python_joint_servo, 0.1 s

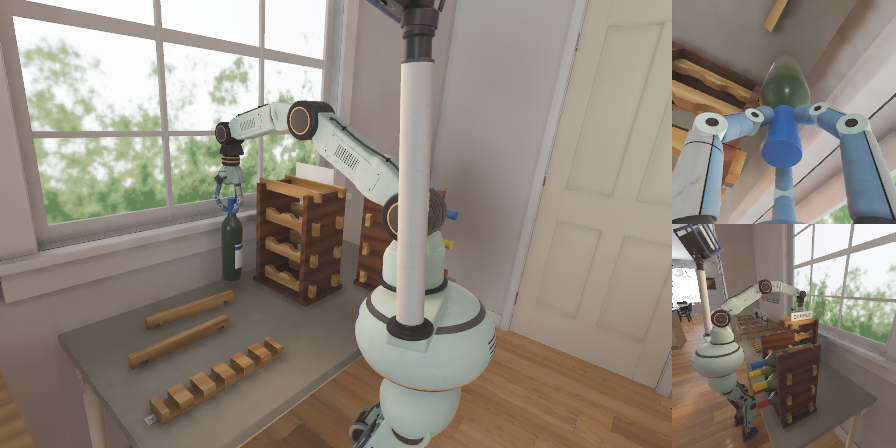R joints 11 49 53 1 73 3, 641 -127 298, 0 0 -100, 97 -25 0, 24, tips 0 -20 145, 17 9 144, -18 10 145. Torso joints 302. Base. Camera -205 852 663, 40 -87 -30, -90 -44 7
arm.servo_j([0.195, 0.848, 0.925, 0.022, 1.267, 0.054])
arm.gripper.move(0.024)
arm.move_thumb(0.000, -0.020, 0.145)
arm.move_index(0.017, 0.009, 0.144)
arm.move_middle(-0.018, 0.010, 0.145)
torso.move(0.302)
base.move(0.000, 0.000, 0.000)

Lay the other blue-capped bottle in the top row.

arm.servo_j([0.180, 0.702, 1.033, 0.022, 1.289, 0.069])
arm.gripper.move(0.009)
arm.move_thumb(0.000, -0.002, 0.136)
arm.move_index(-0.007, -0.003, 0.129)
arm.move_middle(0.007, -0.003, 0.129)
